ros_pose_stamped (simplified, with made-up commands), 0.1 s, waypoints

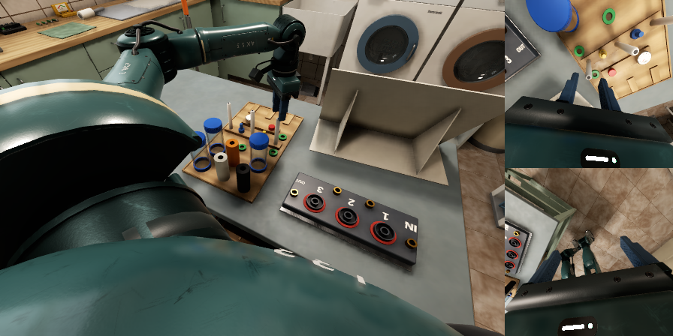R 327 -336 294, 1 -1 -100, -38 -92 1, 110. L 492 420 147, 0 0 -100, 39 92 0, 37. Base. Head 50 49. Camera 80 59 520, 42 50 -76, 76 -65 0
right_pose: {position: {x: 0.3268, y: -0.3357, z: 0.2944}, orientation: {x: 0.981, y: -0.195, z: 0.006, w: 0.004}}
right_gripper: {position: 0.1100}
left_pose: {position: {x: 0.4918, y: 0.4203, z: 0.1472}, orientation: {x: -0.198, y: -0.980, z: -0.001, w: 0.000}}
left_gripper: {position: 0.0375}
base: {forward: 0.0000, left: 0.0000, turn_left: 0.000}
head: {pan: 0.865, tilt: 0.859}

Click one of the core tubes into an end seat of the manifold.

right_pose: {position: {x: 0.3272, y: -0.3356, z: 0.2941}, orientation: {x: 0.981, y: -0.195, z: 0.006, w: 0.004}}
left_pose: {position: {x: 0.4917, y: 0.4197, z: 0.1228}, orientation: {x: -0.198, y: -0.980, z: -0.001, w: 0.000}}
base: {forward: 0.0004, left: -0.0002, turn_left: 0.000}
head: {pan: 0.863, tilt: 0.859}
